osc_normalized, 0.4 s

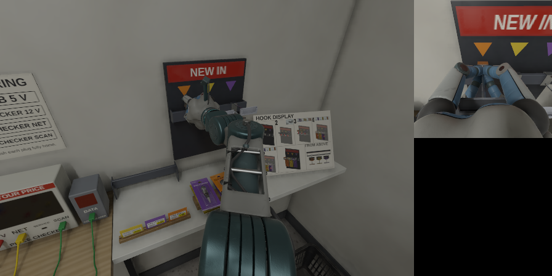R 657 225 387, 91 40 -8, 23 -67 -71, 0, tips 0 -10 157, 10 0 158, 0 9 158, -8 0 158. Base. Camera 30 164 608, 87 1 -50, 1 -100 0

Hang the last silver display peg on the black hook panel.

[0.054, 0.023, -0.172, -0.014, 0.023, -0.020, 1.00, 0.000, 0.000, 0.000, -0.006, 0.000, -0.006, 0.000, 0.000, 0.000, 0.000, 0.000, 0.000, 0.000, 0.000, 0.000]
